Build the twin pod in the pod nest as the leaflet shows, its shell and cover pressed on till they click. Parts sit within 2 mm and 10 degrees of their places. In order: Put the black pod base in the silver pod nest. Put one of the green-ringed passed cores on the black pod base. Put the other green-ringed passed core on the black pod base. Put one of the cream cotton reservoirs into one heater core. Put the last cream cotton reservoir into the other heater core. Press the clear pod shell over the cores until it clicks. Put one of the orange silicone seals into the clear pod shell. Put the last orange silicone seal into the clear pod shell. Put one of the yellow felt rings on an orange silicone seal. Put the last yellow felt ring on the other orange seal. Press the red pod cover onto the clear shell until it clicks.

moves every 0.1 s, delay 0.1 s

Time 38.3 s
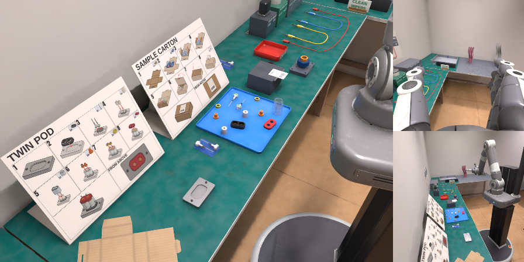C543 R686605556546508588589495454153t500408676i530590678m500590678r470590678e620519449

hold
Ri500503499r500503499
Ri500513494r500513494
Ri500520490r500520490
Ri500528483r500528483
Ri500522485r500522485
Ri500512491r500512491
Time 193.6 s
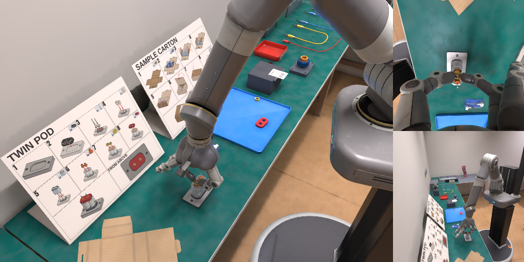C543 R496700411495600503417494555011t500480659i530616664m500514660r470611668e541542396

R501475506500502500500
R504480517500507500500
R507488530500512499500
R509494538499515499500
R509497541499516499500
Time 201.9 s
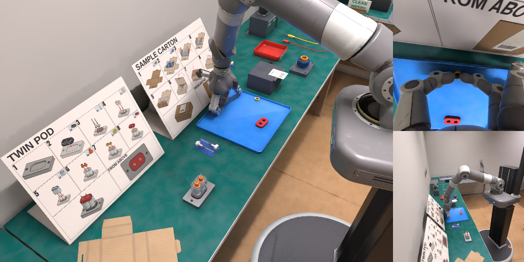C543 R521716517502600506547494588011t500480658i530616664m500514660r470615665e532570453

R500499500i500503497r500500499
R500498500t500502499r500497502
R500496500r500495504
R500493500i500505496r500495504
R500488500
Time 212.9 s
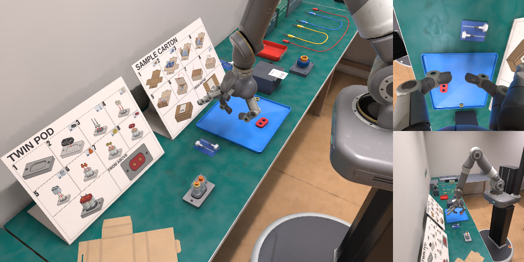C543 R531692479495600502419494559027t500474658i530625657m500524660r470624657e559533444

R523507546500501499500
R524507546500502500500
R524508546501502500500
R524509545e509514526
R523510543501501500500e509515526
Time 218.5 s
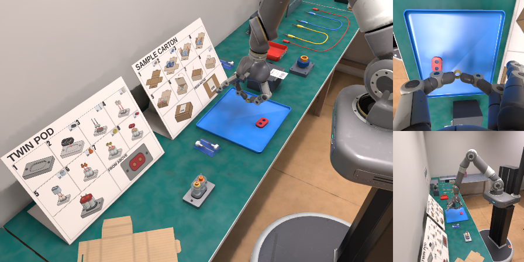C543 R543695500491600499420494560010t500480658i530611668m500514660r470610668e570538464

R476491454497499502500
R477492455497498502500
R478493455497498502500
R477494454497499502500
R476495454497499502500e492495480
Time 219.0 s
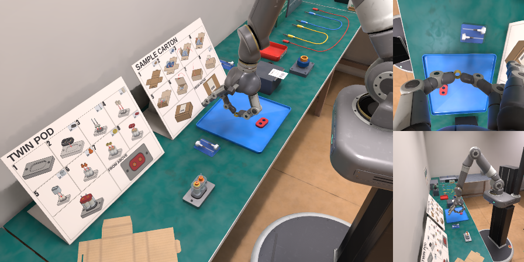C543 R528690472487599493419494558010t500480658i530611668m500514660r470610668e566531450

R477496455497498502500e491496481
R476496455497498502500
R476496455497499502500
R477497455497499502500
R477498454497499502500
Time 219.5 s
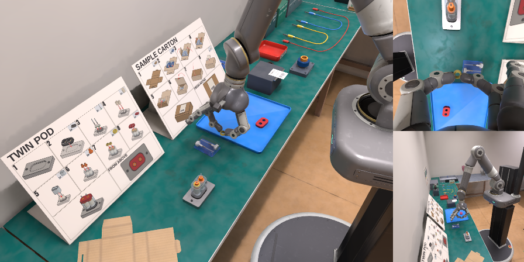C543 R516688449485598489418494557010t500480658i530611668m500514660r470610668e562529441

R476499454497499502500
R477501455497499503500
R478503458497499503500
R480505463497498502500
R484509469
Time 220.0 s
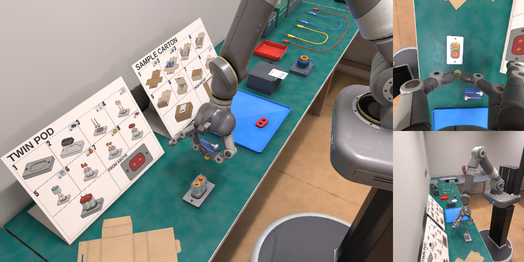C543 R502689422481597483417494555010t500480658i530611668m500514660r470610668e554532432

R490515481499500501500
R496519492
R500516499
R500511500
R500506500
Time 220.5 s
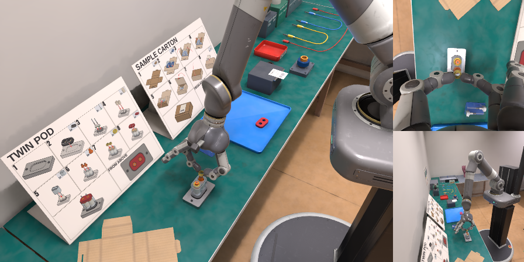C543 R500697417481597482417494555010t500480658i530611668m500514660r470610668e548537434

hold
hold
hold
R500501500499499500500
R500502500
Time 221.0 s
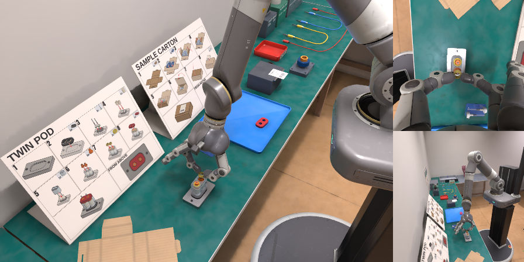C543 R500698417481596482417493555010t500480658i530611668m500514660r470610668e547539436

R500502501499500500500
R500502500
hold
R499501499
hold
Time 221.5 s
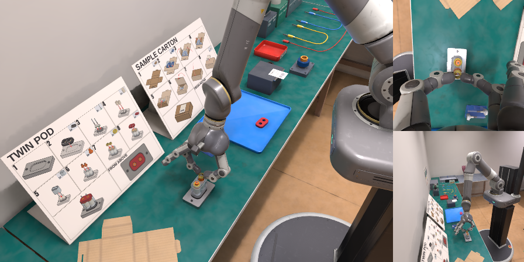C543 R500699417481596481416494554010t500480658i530611668m500514660r470610668e547540439

hold
R500500499501500499500
R500501498503500498500
R499501498506500496500
R499501498508500495500
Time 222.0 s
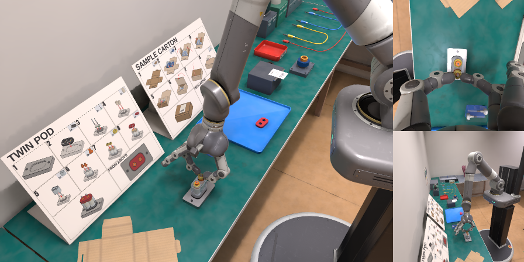C543 R500700416483597484416495554010t500480658i530611668m500514660r470610668e545540434

R499500498508501495500
R499500499509501495500e494502448
R500502499509500494500
R500502499509500494500
R499502499
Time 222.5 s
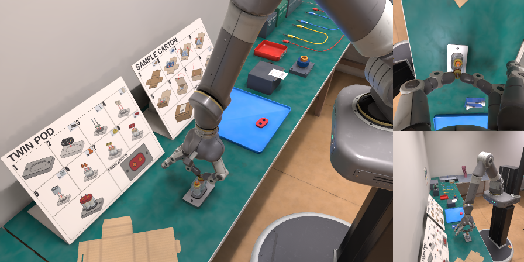C543 R499700416494600500416495554010t500480658i530611668m500514660r470610668e541541402

R499501500503500499500
R500501502
hold
hold
hold
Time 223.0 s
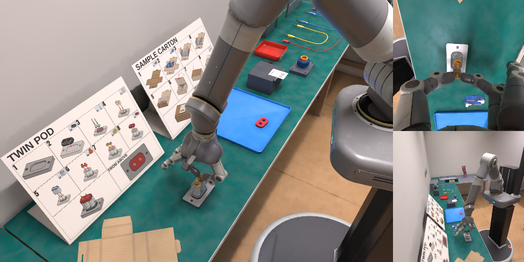C543 R499701416495600503416494554011t500480658i530611668m500514660r470610668e541542399

hold
hold
hold
Rt500501500m500499500
Rt500499500m500501500
Rt500498500m500502500
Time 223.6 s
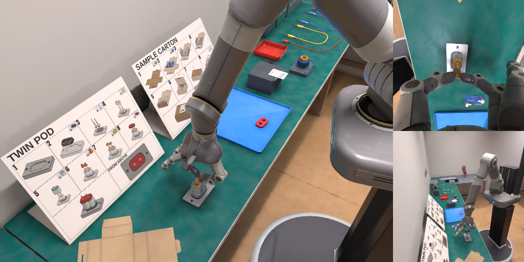C543 R499701416495600503416494554011t500480658i530611668m500514661r470610668e541542399

Rt500497500m500503500
Rt500499500i500505496m500504500r500505496
Ri500509493r500509493
Ri500511492r500511492
Ri500509493r500508494
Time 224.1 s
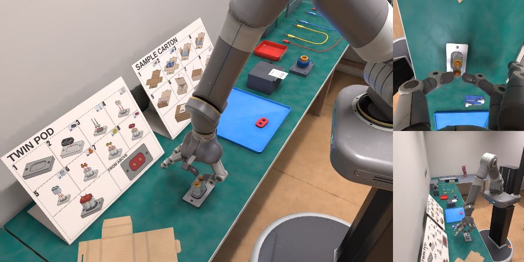C543 R499701416495600503416494554017t500479658i530617663m500518661r470616663e541542399

Rm500500499r500506496
Ri500502498
R500501500i500501499r500502498
Rr500501499
R500502500
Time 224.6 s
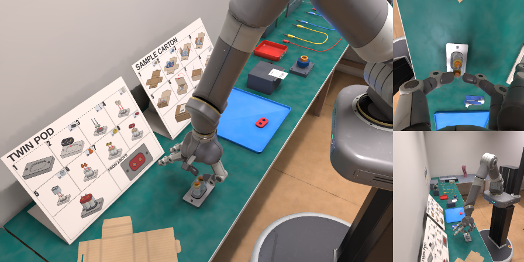C543 R499701416495600503416494554017t500479658i530624658m500518660r470624658e540542399

hold
R500501500
hold
R501498500
R501494500
R500489500
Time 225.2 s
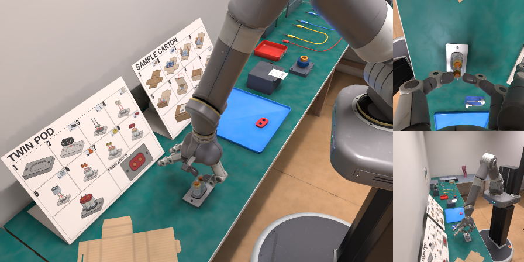C543 R499701416495600503416494554017t500479658i530624657m500518660r470624657e540542399

R500485500
R500486500
R500490500
R500495500
R500498500
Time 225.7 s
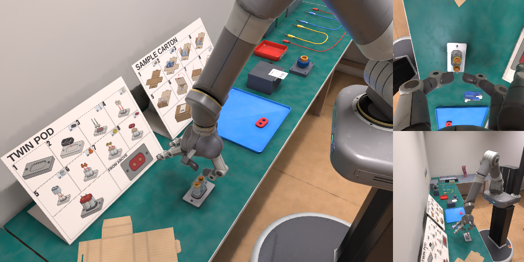C543 R499695416494600503416494554017t500479658i530624657m500518660r470624657e545538397

hold
hold
R502496503500498500500t500494500m500507500
R504492506500494500500t500488500m500513500
R508492510500489499500t500488500
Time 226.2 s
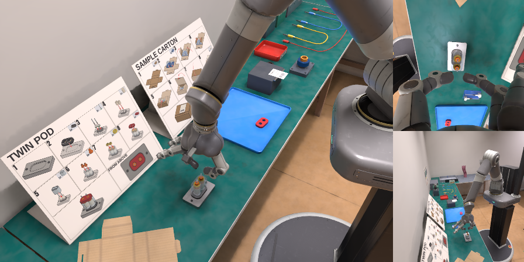C543 R500693417495600502415494552022t500476658i530624657m500522660r470624657e546537398

R511494514500485499500
R513495518501480499500
R517496522501477498500
R518497524500474498500
R519499525500473499500
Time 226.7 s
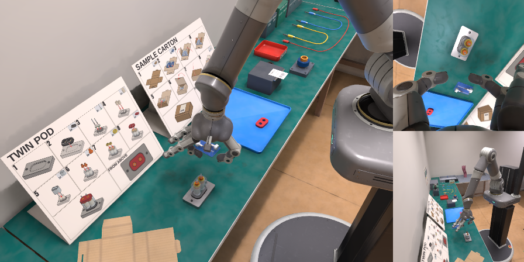C543 R507690426496600502402496518042t500466658i530624657m500531660r470624657e550532407

R519500526500473499500
R520500525500472498500
R519501525501472499500
R520502526501473499500
R520502526500473499500
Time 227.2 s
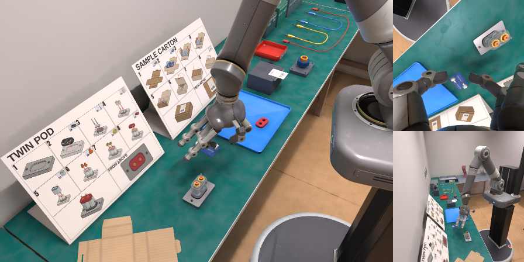C543 R519690442497600501409498459043t500466658i530624657m500531660r470624657e556530427

R519502525500472499500
R519503526500472499500
R519503525500473498500
R520504525500473499500
R519504526499472499500
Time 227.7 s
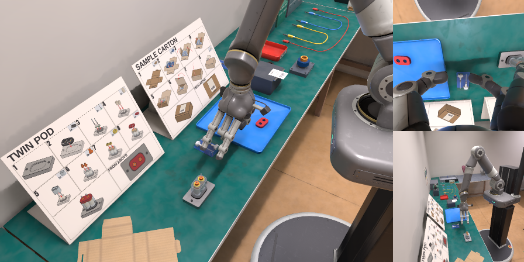C543 R529692455499600500439499420043t500466658i530624657m500531660r470624657e561530440

R519504526499472499500
R519505526500473499500
R520506525500473500500
R519506525499473500500
R520507526499473499500
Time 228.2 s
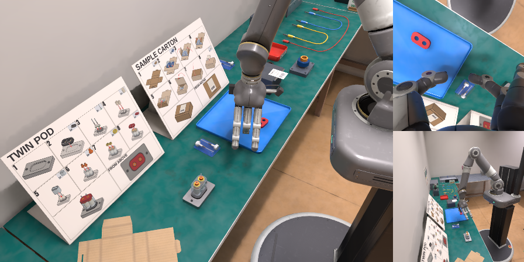C543 R540694469501600498490498401043t500466658i530624657m500531660r470624657e569532455

R520508526499472499500
R519508525499472500500e516508521
R519509525499473500500e515509520
R518510524499474500500e516511522
R518511523499475500500e517512522
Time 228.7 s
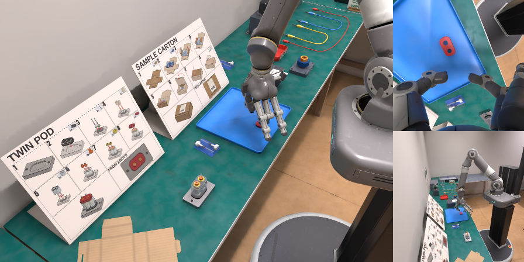C543 R551700484503600496547495412043t500466658i530624657m500531660r470624657e581538472

R516512521500478500500e514512519
R513514517500481500500e511513517
R510515513499485500500e509514517
R507515510500490500500e507514516
R504513506500495500500e501511511
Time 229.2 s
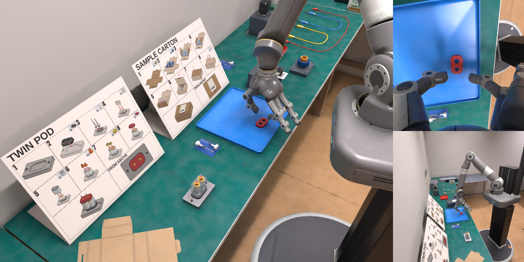C543 R558708493504600496574494433043t500466658i530624657m500531660r470624657e588546482

R502510501e496508505
R500505500e495503501
R500501500501500500500e497500499
R500500500
hold
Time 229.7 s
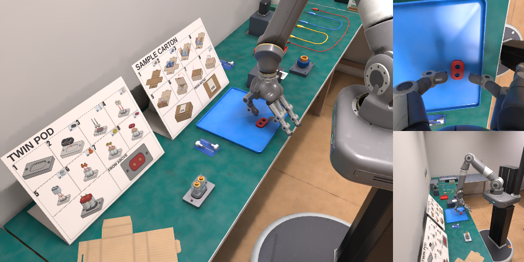C543 R559711494504600496575494434043t500466658i530624657m500531660r470624657e587548484

hold
R500504500
R499509499
R499512499
R500512500
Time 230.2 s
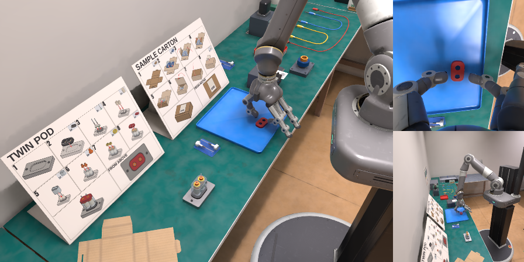C543 R558713493504600496575494434043t500466658i530624657m500531660r470624657e585550484

R500509500
R500505500
R500503499500499501500
hold
R501500500500500500500
